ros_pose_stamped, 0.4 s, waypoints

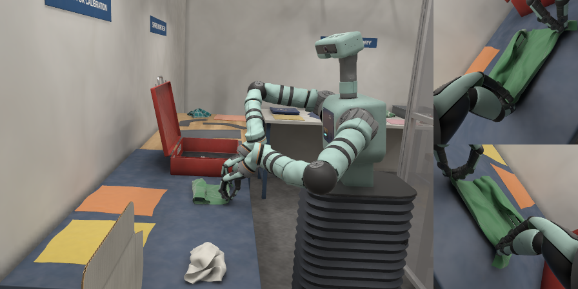R 472 24 31, 3 1 -100, 96 28 4, 0, tips 12 37 105, 18 41 105, 3 45 107. L 469 193 27, 4 -1 -100, -97 24 -4, 0, tips 14 -35 102, 18 -47 104, 3 -48 104. Base. Camera 457 1514 528, 5 -97 -23, -100 -6 4
right_pose: {position: {x: 0.4720, y: 0.0242, z: 0.0307}, orientation: {x: 0.598, y: 0.801, z: 0.014, w: 0.010}}
right_gripper: {position: 0.0000}
right_thumb: {thumb_x: 0.0117, thumb_y: 0.0369, thumb_z: 0.1052}
right_index: {index_x: 0.0185, index_y: 0.0407, index_z: 0.1048}
right_middle: {middle_x: 0.0034, middle_y: 0.0449, middle_z: 0.1066}
left_pose: {position: {x: 0.4686, y: 0.1934, z: 0.0268}, orientation: {x: -0.618, y: 0.786, z: -0.016, w: 0.010}}
left_gripper: {position: 0.0000}
left_thumb: {thumb_x: 0.0136, thumb_y: -0.0348, thumb_z: 0.1023}
left_index: {index_x: 0.0180, index_y: -0.0471, index_z: 0.1040}
left_middle: {middle_x: 0.0034, middle_y: -0.0477, middle_z: 0.1042}
base: {forward: 0.0000, left: 0.0000, turn_left: 0.000}

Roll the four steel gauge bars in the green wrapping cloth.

right_pose: {position: {x: 0.4942, y: 0.0253, z: 0.0619}, orientation: {x: 0.598, y: 0.801, z: 0.015, w: 0.011}}
right_thumb: {thumb_x: 0.0137, thumb_y: 0.0520, thumb_z: 0.1004}
right_index: {index_x: 0.0168, index_y: 0.0322, index_z: 0.1009}
right_middle: {middle_x: 0.0040, middle_y: 0.0375, middle_z: 0.1031}
left_pose: {position: {x: 0.4857, y: 0.1939, z: 0.0598}, orientation: {x: -0.618, y: 0.786, z: -0.016, w: 0.011}}
left_thumb: {thumb_x: 0.0135, thumb_y: -0.0384, thumb_z: 0.1011}
left_index: {index_x: 0.0176, index_y: -0.0442, index_z: 0.1029}
left_middle: {middle_x: 0.0035, middle_y: -0.0466, middle_z: 0.1035}
base: {forward: -0.0001, left: -0.0001, turn_left: 0.000}
